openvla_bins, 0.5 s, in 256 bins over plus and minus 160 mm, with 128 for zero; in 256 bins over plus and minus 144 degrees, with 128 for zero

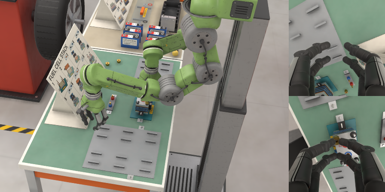R 19 4 1772, -6 75 66, -93 -28 23, 5, tips 18 -10 145, 18 11 145, -18 5 144, -18 -6 144. L -208 109 1628, -8 74 67, -83 -42 37, 28, tips 18 22 147, 18 -22 147, -18 -22 147, -18 22 146. Base. Camera 1296, 5 -74 -67

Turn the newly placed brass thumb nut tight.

131 129 127 128 135 134 0 128 128 128 128 128 128 128 129 128 128 127 128 128 128 128 128 128 128 57 128 128 128 128 128 128 128 128 128 128 128 128 128 128 128
